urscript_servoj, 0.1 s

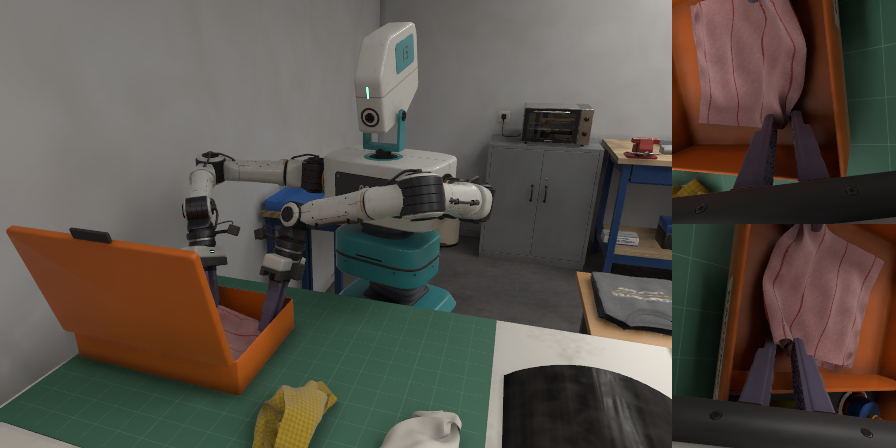R joints 98 60 -102 106 -84 58 -64, 514 -203 31, 27 36 -89, 89 25 37, 18. L joints 108 4 -107 98 -99 70 21, 475 -61 34, 40 -6 -91, -89 -25 -37, 18. Torso joints 402. Base. Camera 1162 627 629, -76 -55 -34, -58 82 -1
servoj([1.7167, 1.0391, -1.7776, 1.8563, -1.4598, 1.0067, -1.1093]) # right
rq_move(219) # right
servoj([1.8794, 0.0667, -1.8750, 1.7120, -1.7295, 1.2162, 0.3680]) # left
rq_move(219) # left
set_torso([0.402])
set_base([0.000, 0.000, 0.0000])

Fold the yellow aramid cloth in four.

servoj([1.7360, 1.0594, -1.7637, 1.8767, -1.4385, 1.0352, -1.1078]) # right
servoj([1.8995, 0.0732, -1.8547, 1.7349, -1.7106, 1.2327, 0.3776]) # left
set_base([0.000, 0.000, 0.0003])
